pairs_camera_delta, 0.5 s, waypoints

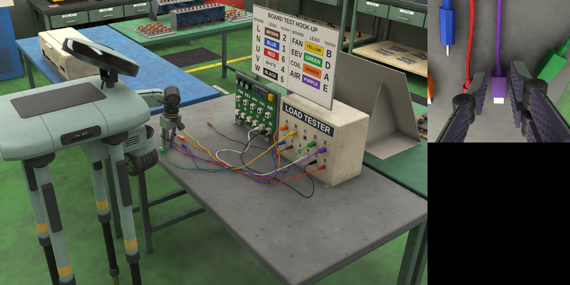R -205 -3 2115, -11 79 60, -72 35 -60, 25. Base. Camera 1900, -2 -87 -49

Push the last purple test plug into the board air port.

position x=+0 y=+4 z=+2 grip=-25
